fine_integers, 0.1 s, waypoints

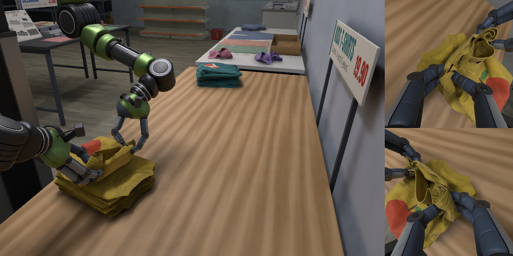R 471 -60 105, 25 57 -78, 75 -63 -21, 0, tips 0 -6 144, 12 9 147, -12 10 147. L 469 63 105, 27 -56 -78, -73 -65 21, 0, tips 0 7 143, 12 -9 147, -12 -10 146. Base. Camera 965 -415 504, -47 76 -45, 85 53 0
47103,-5967,10499,-23995,-10135,-6636,0,0,-598,14381,1152,923,14718,-1151,1050,14655,46884,6308,10519,24152,-9863,6709,0,0,709,14286,1152,-917,14653,-1151,-1000,14561,0,0,0

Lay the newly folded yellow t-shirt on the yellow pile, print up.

47748,-5937,10209,-23934,-9701,-6031,0,0,2423,12315,1151,-1932,13084,-1152,-1613,13248,47478,6388,10236,24078,-9413,6149,0,0,-2053,12483,1152,1729,13169,-1152,1345,13312,-10,-91,-4
